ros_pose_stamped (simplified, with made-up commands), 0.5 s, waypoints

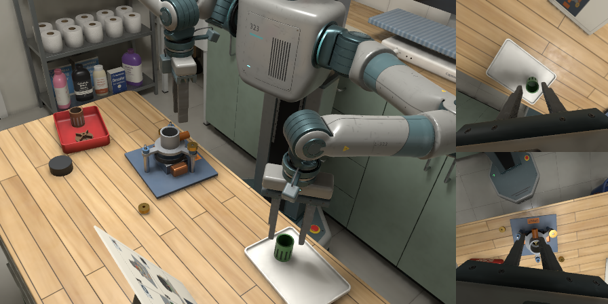R 505 -6 155, 1 0 -100, 54 84 1, 38. L 602 392 77, -1 0 -100, 46 -89 0, 52. Camera 1188 658 777, -63 -47 -62, -63 78 5
right_pose: {position: {x: 0.5054, y: -0.0058, z: 0.1552}, orientation: {x: 0.279, y: 0.960, z: 0.003, w: 0.002}}
right_gripper: {position: 0.0378}
left_pose: {position: {x: 0.6019, y: 0.3924, z: 0.0765}, orientation: {x: 0.972, y: 0.237, z: -0.003, w: 0.001}}
left_gripper: {position: 0.0517}

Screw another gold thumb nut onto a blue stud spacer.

right_pose: {position: {x: 0.4658, y: -0.1038, z: 0.1051}, orientation: {x: -0.315, y: 0.949, z: -0.001, w: -0.002}}
left_pose: {position: {x: 0.6019, y: 0.3926, z: 0.0763}, orientation: {x: 0.972, y: 0.237, z: -0.003, w: -0.001}}
